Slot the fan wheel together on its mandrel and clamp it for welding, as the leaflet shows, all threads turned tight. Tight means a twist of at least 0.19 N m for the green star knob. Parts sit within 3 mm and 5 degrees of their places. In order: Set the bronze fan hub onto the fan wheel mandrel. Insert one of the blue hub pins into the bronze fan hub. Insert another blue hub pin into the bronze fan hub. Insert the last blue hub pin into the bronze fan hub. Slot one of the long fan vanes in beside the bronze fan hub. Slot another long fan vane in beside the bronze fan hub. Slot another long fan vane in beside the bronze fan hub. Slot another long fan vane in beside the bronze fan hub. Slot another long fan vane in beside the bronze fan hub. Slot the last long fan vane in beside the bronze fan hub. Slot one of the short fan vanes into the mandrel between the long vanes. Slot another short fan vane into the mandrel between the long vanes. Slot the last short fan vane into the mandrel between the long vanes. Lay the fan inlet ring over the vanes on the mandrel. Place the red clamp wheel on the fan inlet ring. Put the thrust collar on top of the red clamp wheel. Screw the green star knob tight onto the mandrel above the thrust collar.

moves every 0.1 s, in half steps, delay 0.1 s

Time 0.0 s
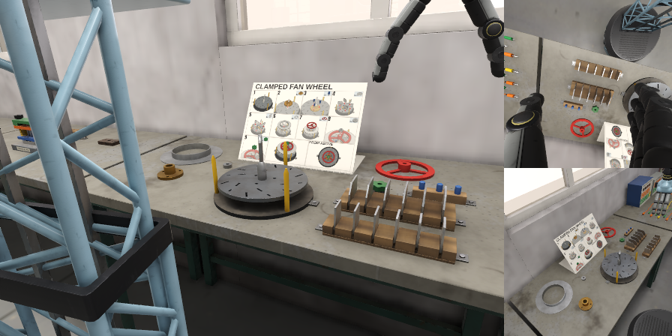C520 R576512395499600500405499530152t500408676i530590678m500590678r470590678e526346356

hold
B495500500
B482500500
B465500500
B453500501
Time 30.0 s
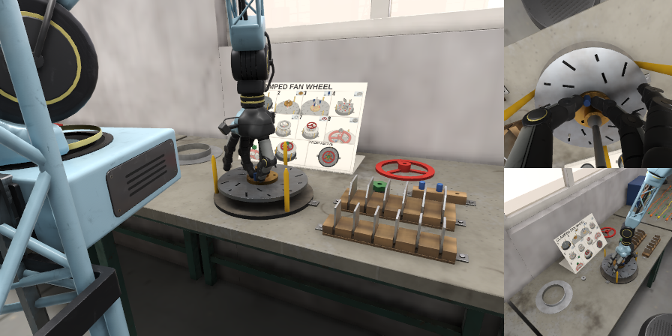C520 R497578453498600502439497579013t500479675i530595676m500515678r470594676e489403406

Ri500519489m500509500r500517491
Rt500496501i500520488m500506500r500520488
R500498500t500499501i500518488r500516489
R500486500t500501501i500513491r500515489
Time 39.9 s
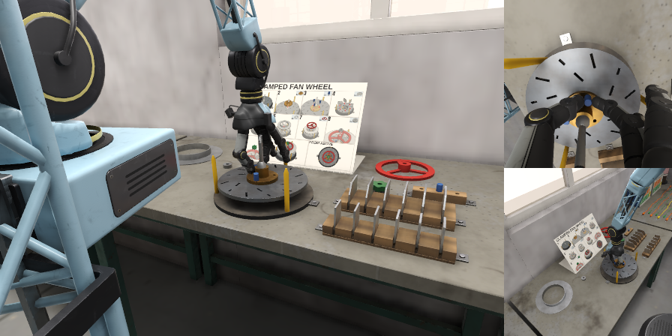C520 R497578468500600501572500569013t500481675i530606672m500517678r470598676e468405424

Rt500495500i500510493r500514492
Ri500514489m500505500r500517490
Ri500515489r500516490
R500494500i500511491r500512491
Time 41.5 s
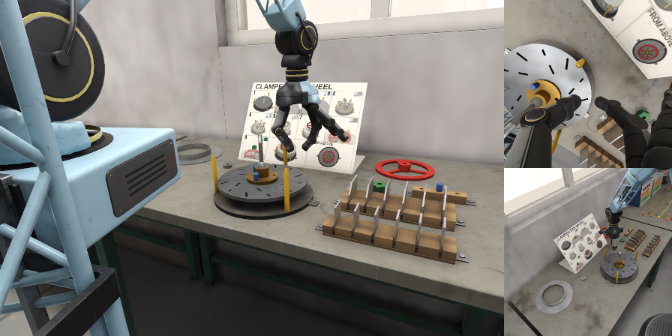C520 R533568471500600500599500515023t500476676i530625656m500522678r470625657e478410425

R619520452501522498500
R616520453501518498500
R617518456501514498500
R621518458501512498500
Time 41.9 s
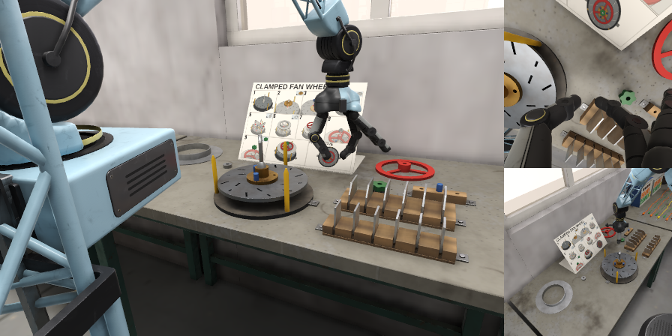C520 R557572461499600500600501499023t500476676i530625656m500522678r470625657e492417423

R621518461501512498500
R621516461500514500500
R620516460500514500500
R618518459499514497500
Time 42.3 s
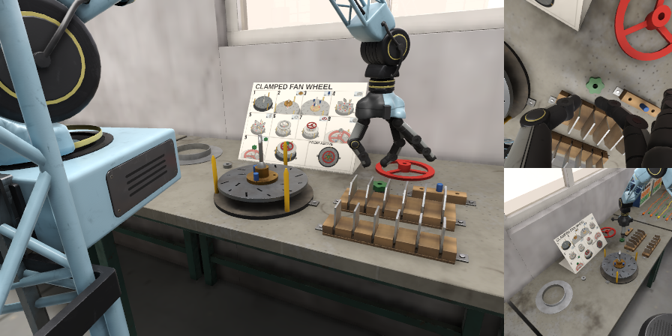C520 R582575453499600500600501490023t500476676i530625656m500522678r470625657e507428421

R618520459499516497500
R610520461501516498500
R597520462501514498500
R570524472501510498500
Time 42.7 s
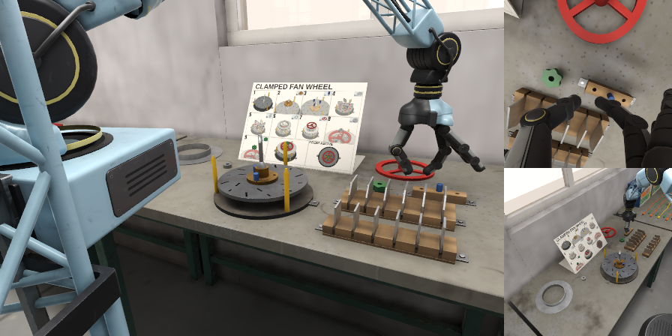C520 R605580444499600499598501480023t500476676i530625656m500522678r470625657e520440417

R540530484
R516532496
R505530499
R499522502
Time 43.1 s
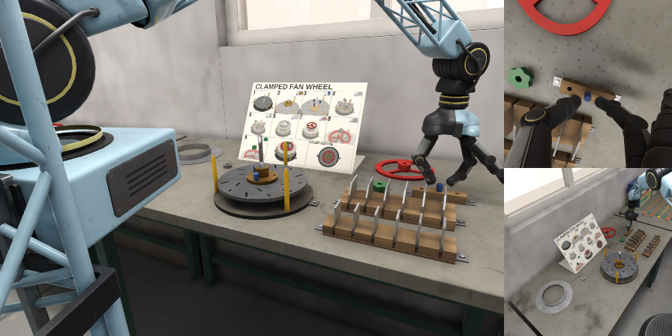C520 R614586441499600500597501476023t500476676i530625656m500522678r470625657e525447416

R497512501
hold
hold
hold
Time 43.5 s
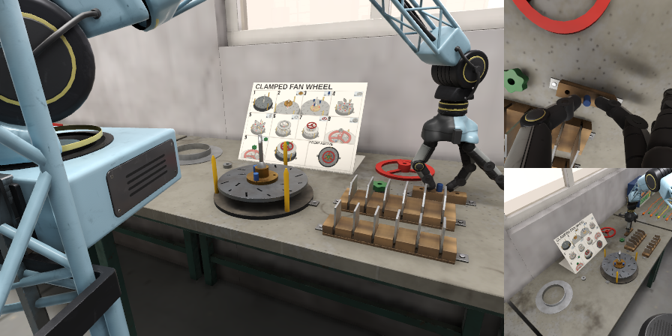C520 R613588441500600500597500476023t500476676i530625656m500522678r470625657e525448416

hold
R496498500t500501500m500499500
R494498499t500504500m500495500
R496498500501502498500
Rt500504500
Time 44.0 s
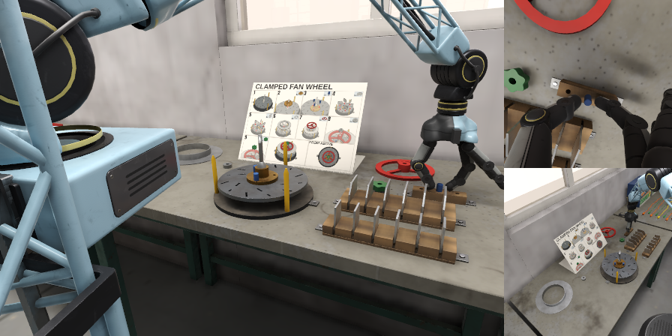C520 R613588441500600500597500476020t500477676i530625656m500520678r470625657e525447416

R498500499500500500500t500504500m500495500
Rt500504500m500495500
Rt500504500
Rt500499500m500499499
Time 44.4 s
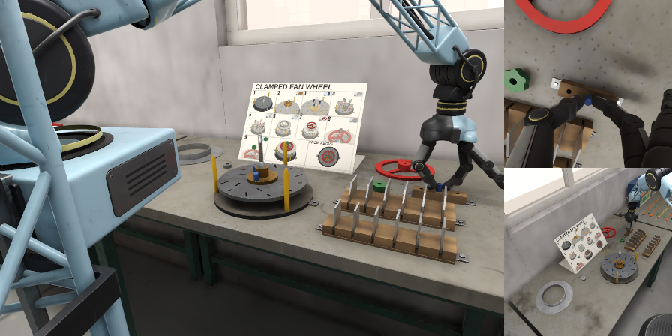C520 R613588441500600500597500476011t500481676i530625656m500516678r470625657e525447416

Rt500503499i500497502m500493497r500498502
Rt500507497i500493506m500486494r500493506
Rt500511496i500493506m500483493
R500498500i500492506r500492506
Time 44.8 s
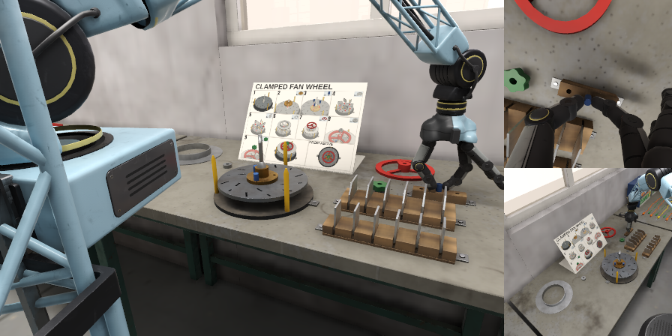C520 R612588441500600500597500476009t500482675i530621660m500514677r470621660e525447416

R500488500t500511496i500492506r500492506
R497476501i500492506m500484493r500492506
R491464504500502500500i500492505r500492505
R480456507500506500500i500492505r500492505
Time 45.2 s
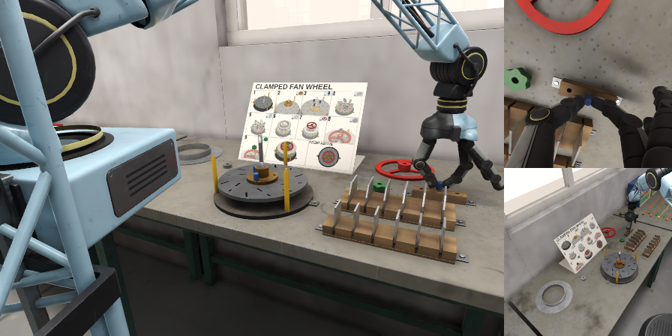C520 R612585441500600500597500476008t500483675i530612667m500514677r470612667e523444416

R453452516500514500500i500492505r500492505
R425452525500520500500i500492505r500492505
R402454535500528500500i500492505r500492505
R392456536499532502500i500493503r500493504
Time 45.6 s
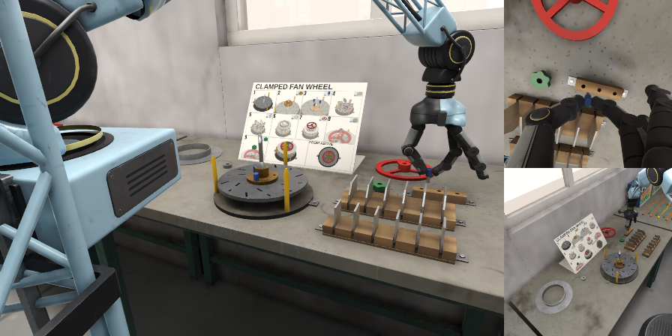C520 R601575445501600500594499466008t500483675i530603673m500514677r470603673e512432420

R385462536499536502500
R383468533499540502500
R381474532500542500500i500497501
R380478529499544502500
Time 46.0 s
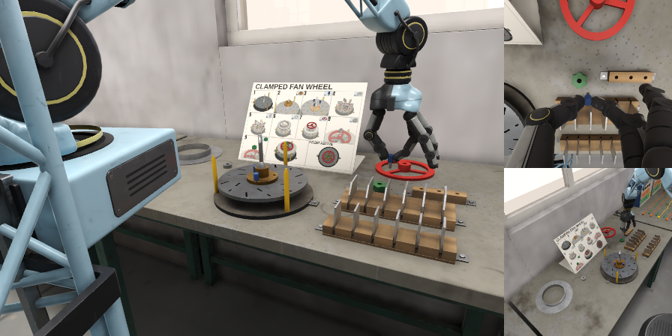C520 R578568452501600500581499442008t500483675i530597675m500514677r470598675e493420425

R379480528499546502500
R377480527499546502500
R379480528499546502500
R380478526499546502500
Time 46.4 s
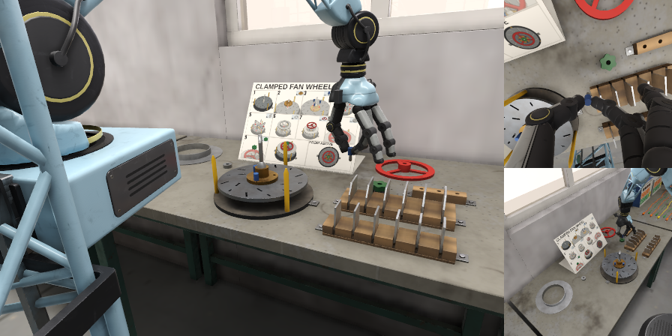C520 R553564458501600500558499419008t500483675i530595676m500514677r470598676e474411429

R379480523497542501500
R378484518497538501500
R379498512499532502500
R385516501499526502500
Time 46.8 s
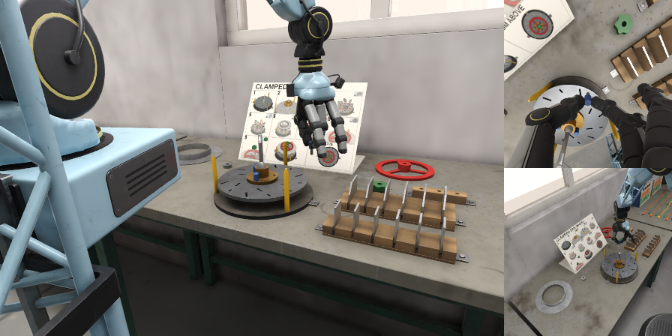C520 R528560462501600499532499405008t500483675i530595676m500514677r470598676e454405429

R405538492499516502500
R430554489
R461554491
R484540495
